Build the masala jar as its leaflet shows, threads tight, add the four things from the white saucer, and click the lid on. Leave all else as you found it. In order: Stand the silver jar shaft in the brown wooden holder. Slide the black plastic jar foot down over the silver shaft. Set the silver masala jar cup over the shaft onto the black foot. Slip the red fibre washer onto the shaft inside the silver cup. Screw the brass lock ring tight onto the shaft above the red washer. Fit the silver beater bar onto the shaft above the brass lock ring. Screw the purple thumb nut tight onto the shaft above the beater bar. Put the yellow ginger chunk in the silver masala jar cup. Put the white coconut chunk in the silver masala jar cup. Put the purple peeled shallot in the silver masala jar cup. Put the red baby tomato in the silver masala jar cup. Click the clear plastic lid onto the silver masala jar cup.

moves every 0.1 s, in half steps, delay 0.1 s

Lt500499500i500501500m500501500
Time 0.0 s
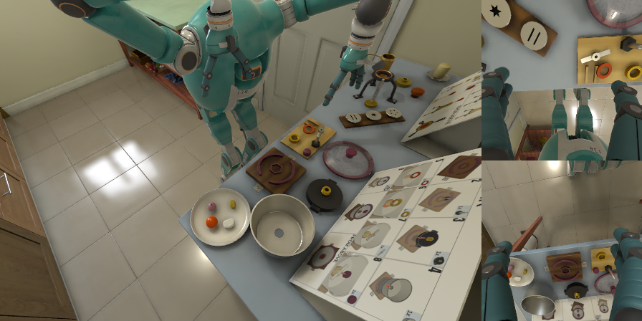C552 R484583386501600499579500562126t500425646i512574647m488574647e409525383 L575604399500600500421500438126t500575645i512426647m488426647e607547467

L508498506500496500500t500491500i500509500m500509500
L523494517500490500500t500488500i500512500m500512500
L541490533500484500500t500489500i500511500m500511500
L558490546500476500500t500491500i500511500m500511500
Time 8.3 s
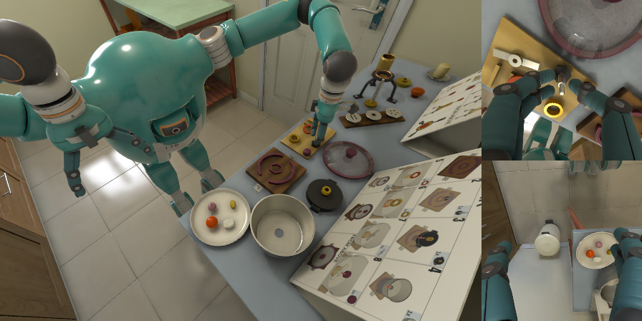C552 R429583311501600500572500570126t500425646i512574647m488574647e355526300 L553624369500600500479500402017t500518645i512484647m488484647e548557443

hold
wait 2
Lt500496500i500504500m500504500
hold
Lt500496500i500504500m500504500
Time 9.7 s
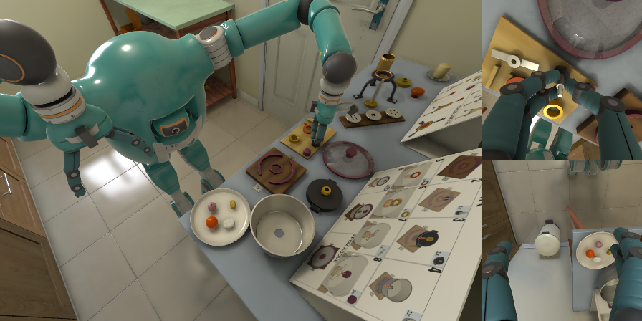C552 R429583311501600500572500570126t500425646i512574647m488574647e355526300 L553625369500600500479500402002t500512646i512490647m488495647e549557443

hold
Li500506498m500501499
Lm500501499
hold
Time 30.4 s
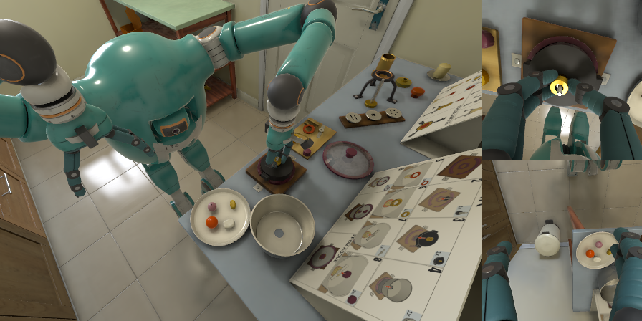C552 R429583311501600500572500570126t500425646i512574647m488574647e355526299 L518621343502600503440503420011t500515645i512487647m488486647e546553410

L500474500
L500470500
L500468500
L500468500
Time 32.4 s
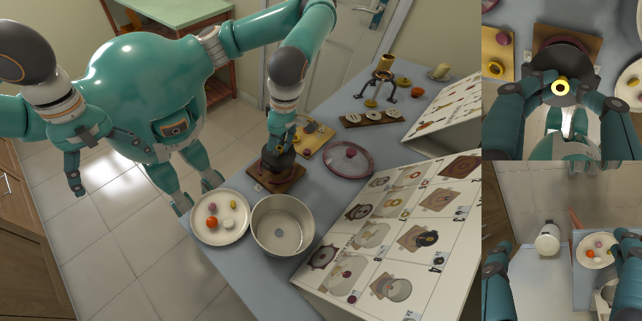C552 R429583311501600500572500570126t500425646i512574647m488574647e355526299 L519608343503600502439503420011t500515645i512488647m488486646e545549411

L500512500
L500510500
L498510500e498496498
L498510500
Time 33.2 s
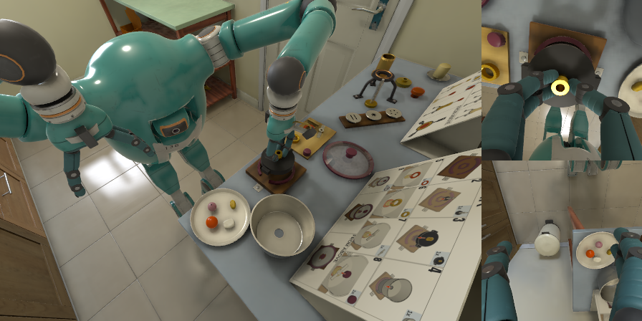C552 R429583311501600500572500570126t500425646i512574647m488574647e355526299 L518613343503600501439502420011t500515645i512488647m488486646e546550411

L500510500
L500510500
L500510500
L500512500
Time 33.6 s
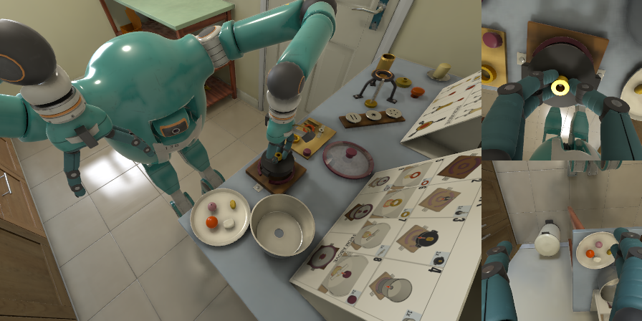C552 R429583311501600500572500570126t500425646i512574647m488574647e355526299 L518616343503600501439502420011t500515645i512488647m488486646e546551411

L500512500
L500512500
L500510500
L500510500
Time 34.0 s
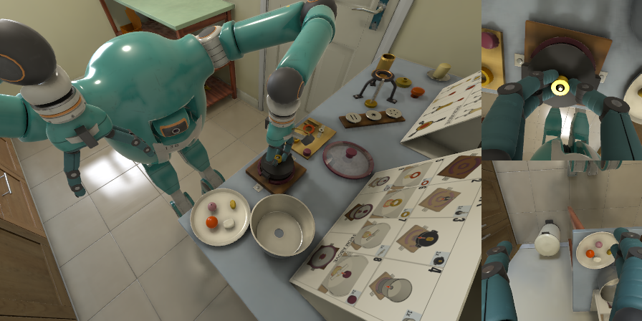C552 R429583311501600500572500570126t500425646i512574647m488574647e355526299 L519619343503600501439502420011t500515645i512488647m488486646e546552411

L500510500
L500512500
L500512500
L500512500
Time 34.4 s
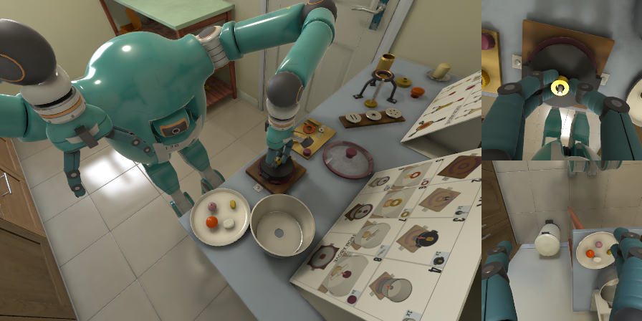C552 R429583311501600500572500570126t500425646i512574647m488574647e355526299 L519621343503600501439502421011t500515645i512488647m488486646e547553410

L500498500
hold
hold
hold
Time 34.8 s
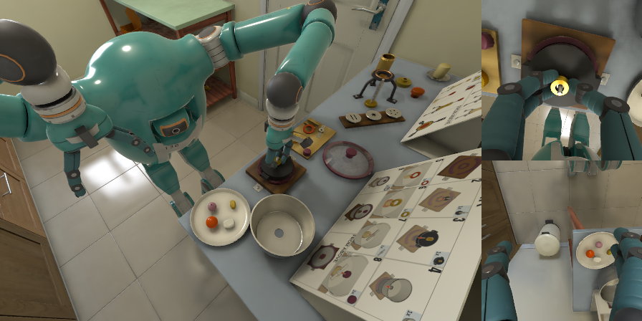C552 R429583311501600500572500570126t500425646i512574647m488574647e355526299 L518621343503600500439502421011t500515645i512488647m488486646e547554410

hold
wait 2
L500502500
L500506500
L500508500
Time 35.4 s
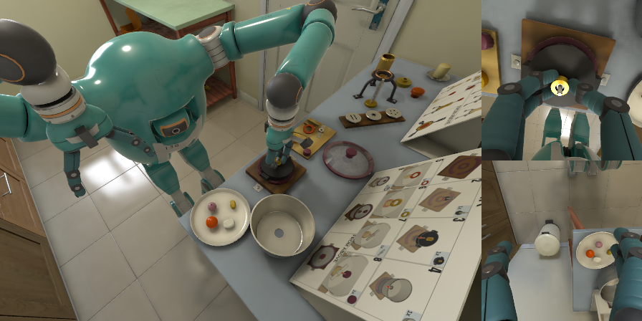C552 R429583311501600500572500570126t500425646i512574647m488574647e355526299 L518622343503600501439502420011t500515645i512488647m488486646e547554410

L502508500
L502508500
L500506500
L500508500
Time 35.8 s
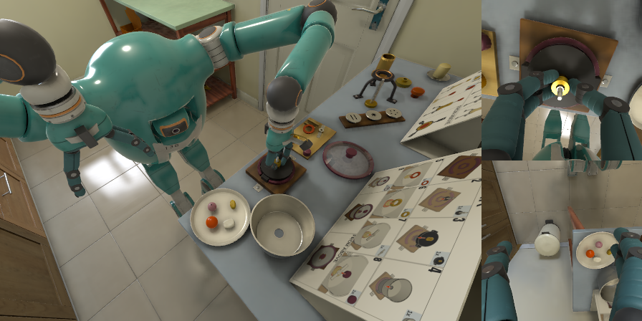C552 R429583311501600500572500570126t500425646i512574647m488574647e355526299 L518623343503600501439502421011t500515645i512488647m488486646e547555410

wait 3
L502502500
L500502498
hold
L498500502
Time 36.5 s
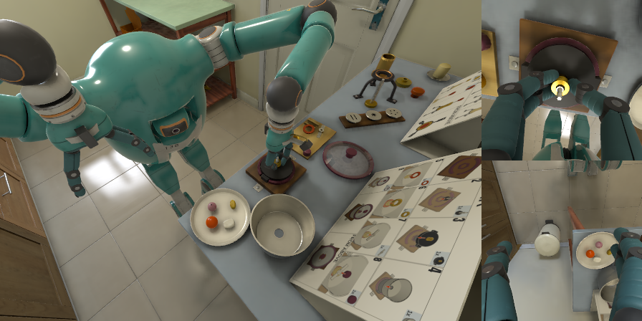C552 R429583311501600500572500570126t500425646i512574647m488574647e355526299 L518623343503600501439502421011t500515645i512488647m488486646e547555410

hold
L500500502
L504498502
L504500502
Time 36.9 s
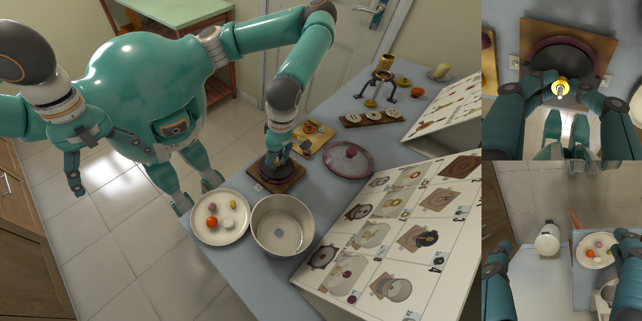C552 R429583311501600500572500570126t500425646i512574647m488574647e355526299 L518623343503600501439502421011t500515645i512488647m488487646e547555410

L502504500
L502506500
L502508500
hold
L502506502
L504502500
L504502498t500485493i500511495m500512495
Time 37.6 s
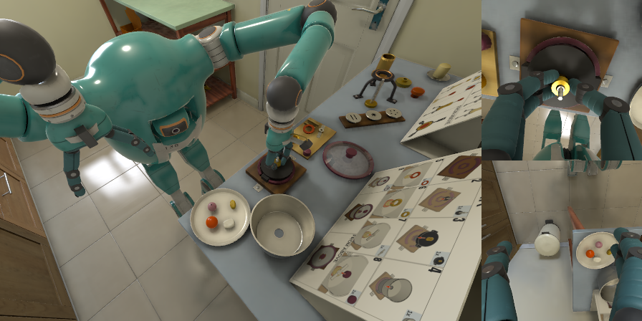C552 R429583311501600500572500570126t500425646i512574647m488574647e355526299 L519623343503600500439502420011t500516645i512488646m488487646e547555410

hold
L504500496500500498500
L502502498
L500504500
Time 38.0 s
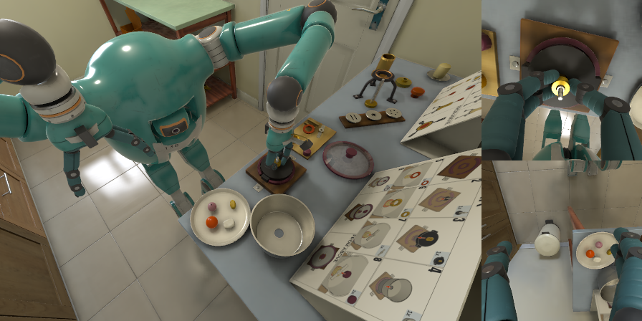C552 R429583311501600500572500570126t500425646i512574647m488574647e355526299 L519623343503600501439502420011t500516645i512489646m488487646e547555410

L502506500
L502506500
L500506500
L500504498
hold
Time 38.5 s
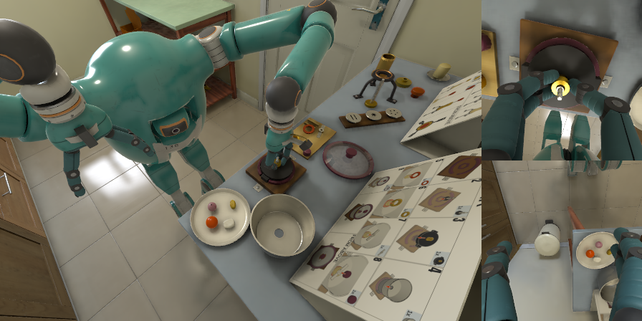C552 R429583311501600500572500570126t500425646i512574647m488574647e355526299 L518623343504600500439503420011t500515645i512488646m488487646e547555410

hold
L502504500
L502506500
hold
L502508500
L500506500
L498504500
L500504500
L500506500
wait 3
L496504502
L498502502
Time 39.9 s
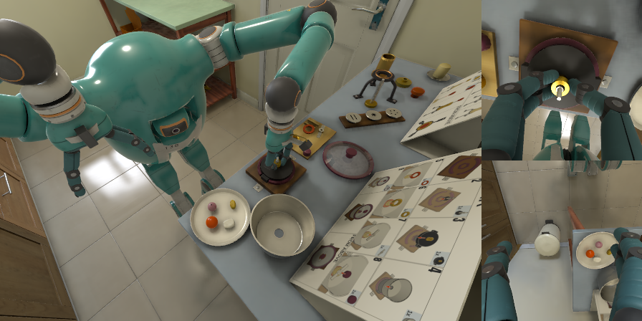C552 R429583311501600500572500570126t500425646i512574647m488574647e355526299 L518623343504600500439503420011t500515645i512488646m488486646e547555410

L500504500
L502506500
hold
L500508500
L500506502
L500504504
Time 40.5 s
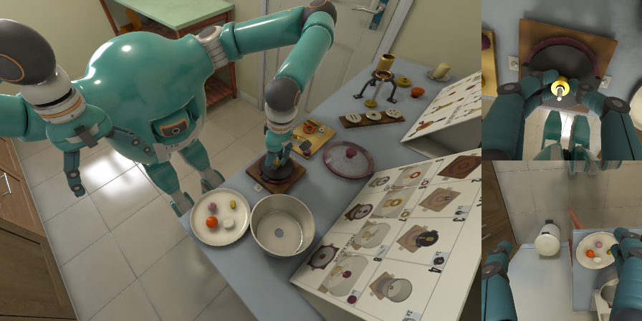C552 R429583311501600500572500570126t500425646i512574647m488574647e355526299 L518623343504600500439503420011t500515645i512488646m488486646e547555410

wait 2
L500506500
L500508500
hold
L498506504
L502504502
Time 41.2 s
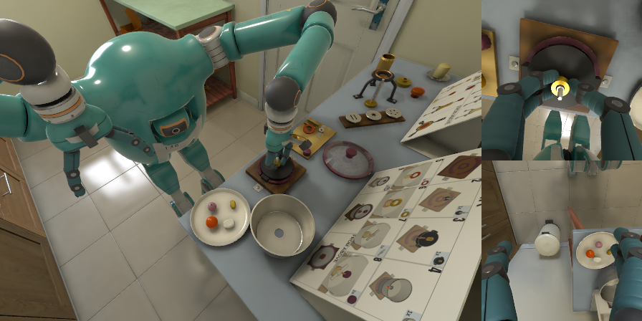C552 R429583311501600500572500570126t500425646i512574647m488574647e355526299 L518623343504600500439503420011t500515645i512488646m488487646e547555410

hold
L502506500
hold
L500508500
L500508502
L504506502
L502504500
hold
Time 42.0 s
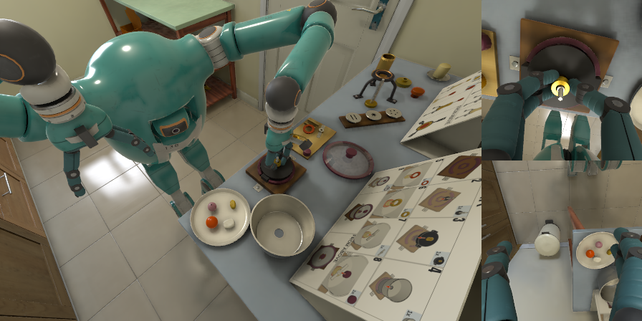C552 R429583311501600500572500570126t500425646i512574647m488574647e355526299 L519623343504600500439502421011t500515645i512488646m488487646e547555410

L500506500
hold
L500508500
L502508500
L504504500
L502504500
hold
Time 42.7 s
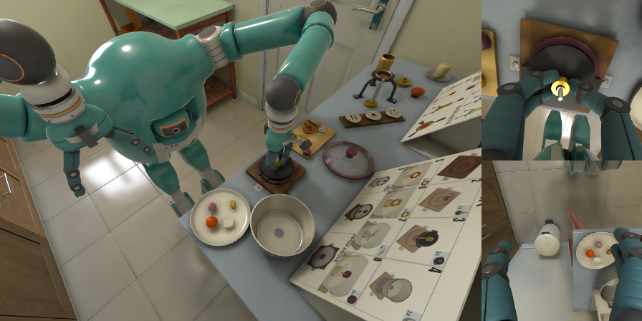C552 R429583311501600500572500570126t500425646i512574647m488574647e355526299 L519623343504600500439503421011t500515645i512489646m488487646e547555410

L502506500
L500508500
hold
L502506500
L504504498
hold
L504504496
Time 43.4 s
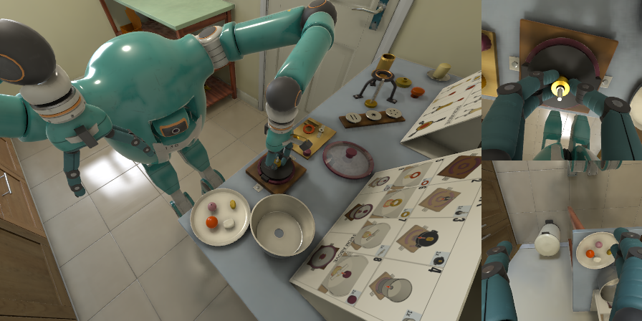C552 R429583311501600500572500570126t500425646i512574647m488574647e355526299 L519623343504600501439503421011t500515645i512489646m488487646e547555410

L502502498
L502502500
L502504500
L502506500
L500508500
hold
L502506498
L500504498
L498504498
L498502498
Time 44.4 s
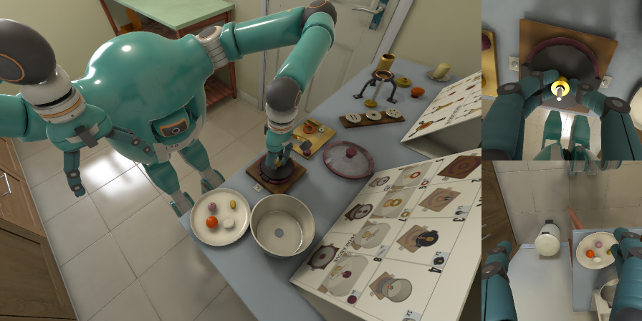C552 R429583311501600500572500570126t500425646i512574647m488574647e355526299 L518623343504600501439503420011t500515645i512488646m488486646e547555410

L496500498
hold
L498500500
L498500502
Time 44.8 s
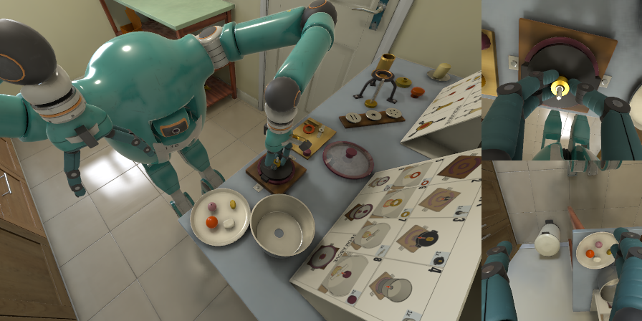C552 R429583311501600500572500570126t500425646i512574647m488574647e355526299 L518623343504600501440503420011t500515645i512488646m488486646e547555409

L496502500
L498504500
L498506500
hold
L498506502
L498504504
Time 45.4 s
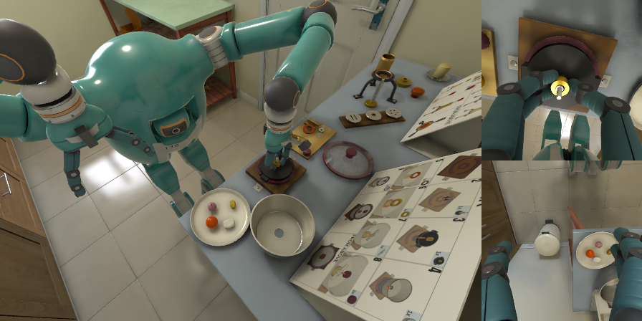C552 R429583311501600500572500570126t500425646i512574647m488574647e355526299 L518623343504600500440503420011t500515645i512488646m488486646e547555410

L500502504
hold
L502500504
L504500504
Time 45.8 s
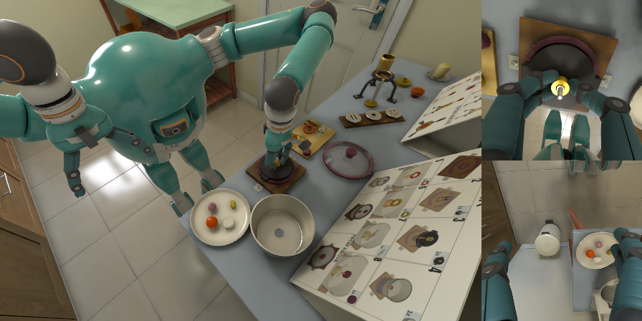C552 R429583311501600500572500570126t500425646i512574647m488574647e355526299 L518623343504600500439503420011t500515645i512488646m488486646e547555410

L504504502
hold
L502506502
hold
L502504500
L504502500t500484494i500510497
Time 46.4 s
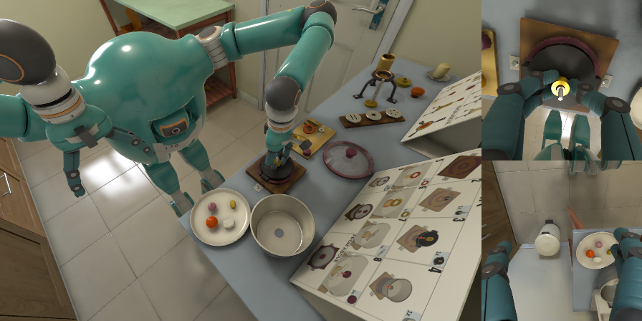C552 R429583311501600500572500570126t500425646i512574647m488574647e355526299 L518623343504600500439502421011t500515645i512488646m488487646e547555410

hold
L502502498
L502500498
hold
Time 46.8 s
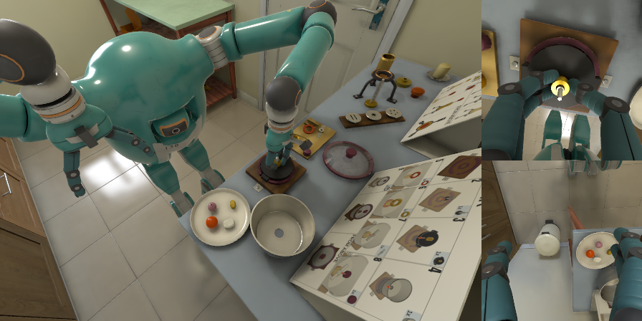C552 R429583311501600500572500570126t500425646i512574647m488574647e355526299 L518623343503600501439503421011t500515645i512488647m488486646e547555410

L502500500
hold
L502502500
L502504498
hold
L502506500
L502506502
L502504502
L502502500
hold
L500502502
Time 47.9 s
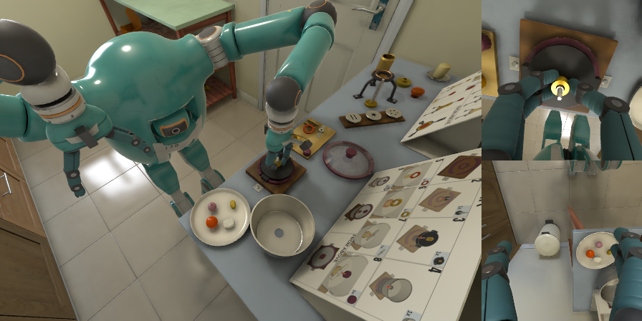C552 R429583311501600500572500570126t500425646i512574647m488574647e355526299 L518623343504600501439503421011t500515645i512488647m488486646e547555410

L500500502
L502502500
L500504500
L500506500
hold
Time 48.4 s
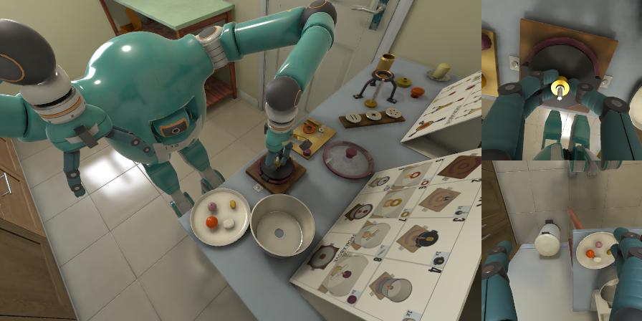C552 R429583311501600500572500570126t500425646i512574647m488574647e355526299 L518623343504600500439503420011t500515645i512488647m488486646e547555410

hold
L500504500
L500502500t500484493i500511495m500512496
hold
L500500502
L498500502
hold
L502498500
L502500500
L500502500
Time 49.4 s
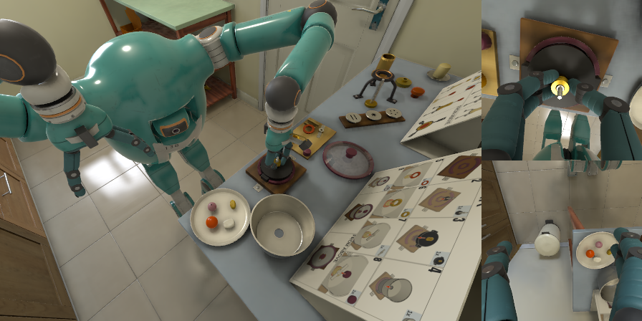C552 R429583311501600500572500570126t500425646i512574647m488574647e355526299 L518623343504600501439503421011t500515645i512488647m488486646e547555410

L500506500
L500506500
L500508500
L502506500
L502504500
L500502500
L500504500
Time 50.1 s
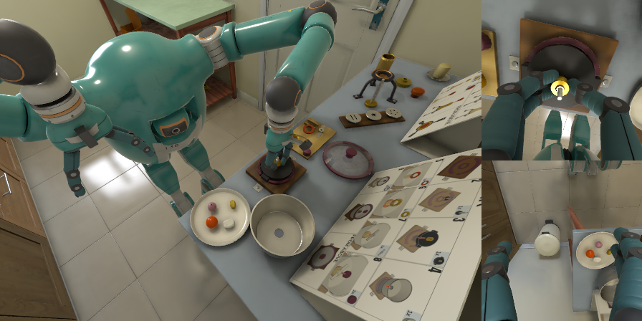C552 R429583311501600500572500570126t500425646i512574647m488574647e355526299 L518623343504600501439503420011t500515645i512488646m488486646e547556410

hold
L500506500
L500508500
hold
L502504500
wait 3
L500506500
L502508500
L502506500
L502504498
hold
hold
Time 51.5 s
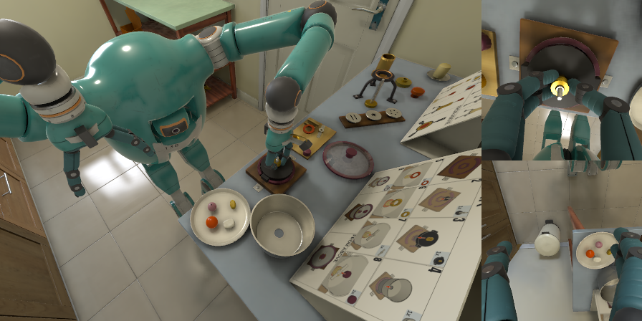C552 R429583311501600500572500570126t500425646i512574647m488574647e355526299 L518623343504600501439503421011t500515645i512488646m488486646e547556410

L500506500
hold
hold
L502504500
L502502498
L500504498
hold
hold
L500500500
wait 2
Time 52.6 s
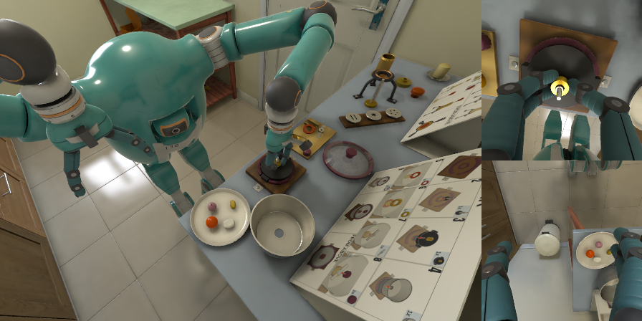C552 R429583311501600500572500570126t500425646i512574647m488574647e355526299 L518623343504600501439503420011t500515645i512488646m488486646e547556410

hold
L500500500
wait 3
R497500482 L500502500t500486494i500510497m500512496
R495500462 L500504500500502500500t500494497i500504498m500505498
R492504440 Lt500501500i500499500m500499500
R491506422 L500504500500500500500t500502500i500498500m500498500
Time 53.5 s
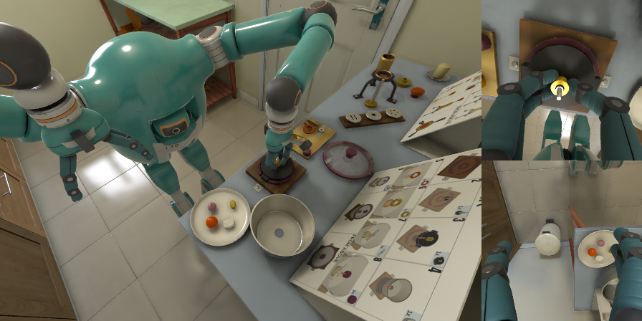C552 R429583308501600500572500570126t500425646i512574647m488574647e354527298 L518623343504600501439503421011t500515645i512488647m488486646e547556410

R491508408 Lt500503500i500497500m500497500
R488510402 Lt500504500i500496500m500496500
R486512400500500500500 Lt500510500i500489500m500491500
R486512400 Lt500511501i500488500m500490500
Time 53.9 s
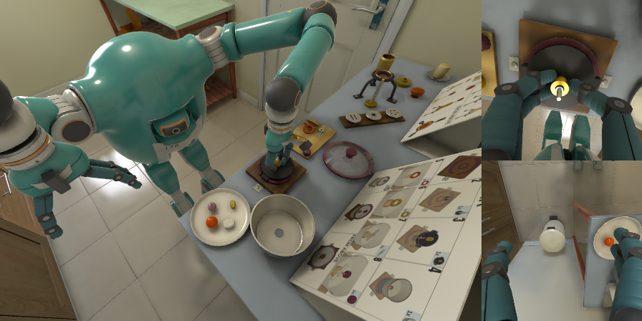C552 R427585288501600500572499570126t500425646i512574647m488574647e352533294 L518623343504600500439503421016t500517645i512485647m488483646e547556410

R489512406 L500500500t500511501i500492500m500490500
R491512414 L502496500t500509501i500497500m500495500
R494510434 L502482498m500500501
R494508454 L500466498t500500501i500501500m500502500
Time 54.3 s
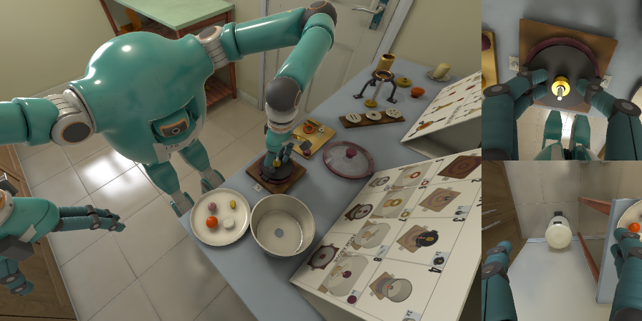C552 R424587268500600500572499570126t500425646i512574647m488574647e353536291 L518623343504600501439503421037t500528645i512475647m488473646e547556410

R497506476 L498448494500498500500t500496500m500503500
L499438484500494500500t500495500
L498446446500488502500
L495462408500482504500
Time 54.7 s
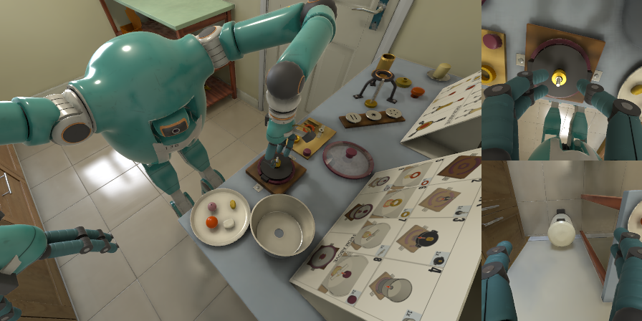C552 R423589262500600500572500570126t500425646i512574647m488574647e354536290 L519613341504600500441503420035t500527646i512475647m488475646e546552409

L494476386500478502500
L494484384500478502500e448496400
L496490384498478502500
L496496386498478500500
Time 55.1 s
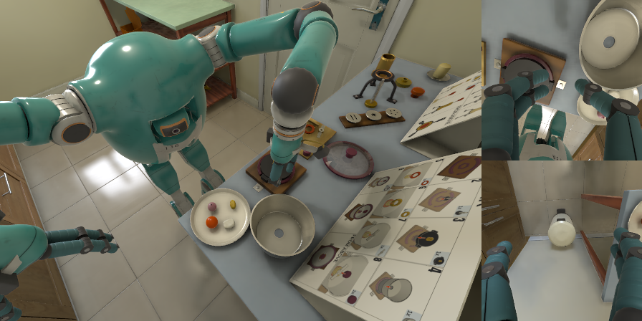C552 R423589262500600500572500570126t500425646i512574647m488574647e354536290 L518607319501600502453502412033t500526646i512476647m488475646e538551390

L496506392498480500500
L497514404498482500500
L498520438498488500500
L501522472498494500500
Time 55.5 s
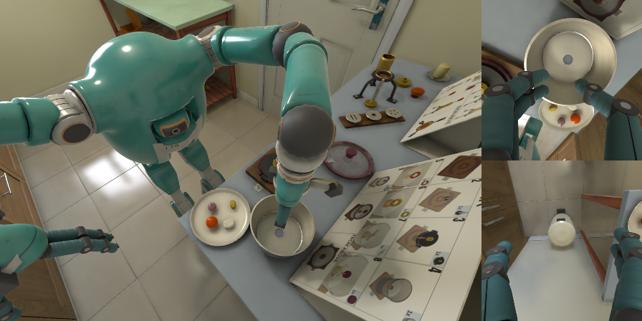C552 R423589262500600499572500570126t500425646i512574647m488574647e354536290 L517607296500600501467501406033t500526646i512476647m488475646e523555370

L504514492
L502506498498498498500
hold
hold
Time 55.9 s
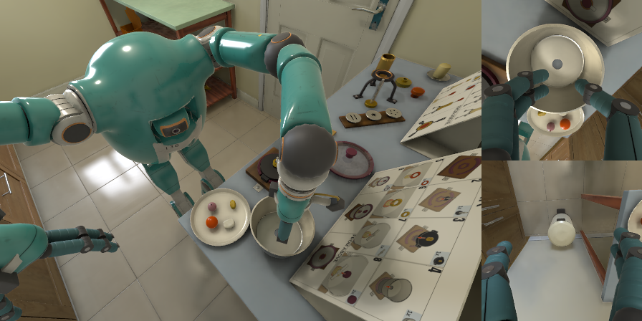C552 R424588262500600500572500570126t500425646i512574647m488574647e354536290 L517610292500600500470500405033t500526646i512476647m488475646e520557367

Li500499500m500499500
Lt500512502i500488502m500488502
Lt500538501i500462501m500462501
Lt500561490i500445494m500445494
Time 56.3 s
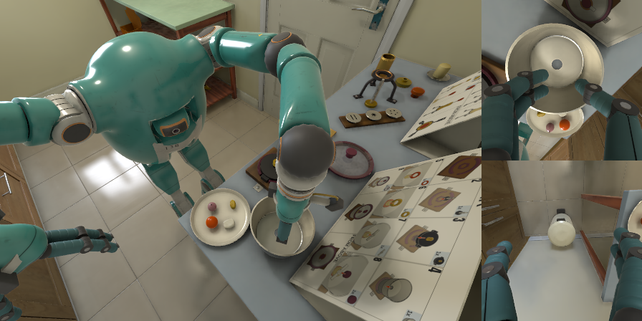C552 R423589262500600500572500570126t500425646i512574647m488574647e354536290 L517610292500600500470500405037t500528646i512474647m488473647e520557367

Lt500563479i500437482m500437482
hold
Lt500522485i500472484m500472484
Lt500508494
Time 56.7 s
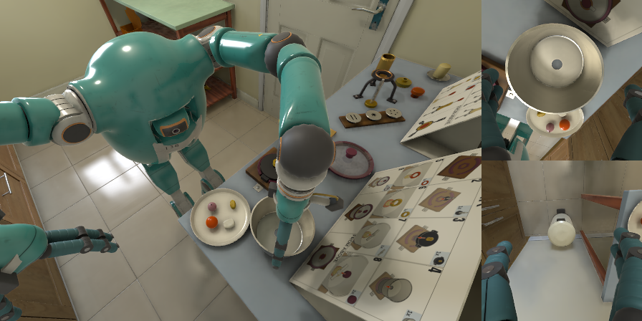C552 R423589262500600500572500570126t500425646i512574647m488574647e354536290 L517610292500600500470500405126t500588636i512416640m488416640e520557367

Lt500507494
Lt500506494
L500500502500502500500t500492506i500511507m500511507
L500500504500506500500
